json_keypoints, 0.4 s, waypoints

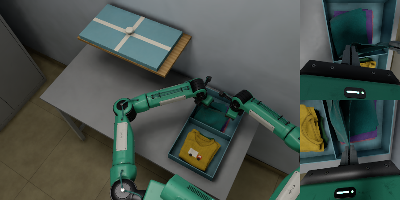R 664 -64 154, 6 17 -98, 99 -13 4, 2. L 688 65 151, 16 -23 -96, -40 -90 15, 2. Base. Camera -51 -1 1452, 44 24 -86, 36 -93 -8
{"right": {"points": [656.8, -83.6, 272.1, 653.2, -62.2, 153.6, 675.2, -65.0, 154.5]}, "left": {"points": [668.6, 93.6, 266.4, 683.6, 55.3, 153.1, 692.6, 75.5, 149.7]}, "base": [0.0, 0.0, 0.000]}

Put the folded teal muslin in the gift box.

{"right": {"points": [724.6, -78.1, 224.7, 717.4, -59.0, 106.0, 737.4, -60.3, 106.3]}, "left": {"points": [722.4, 89.9, 217.9, 743.7, 59.7, 103.3, 749.1, 78.8, 101.0]}, "base": [0.0, -0.1, 0.000]}
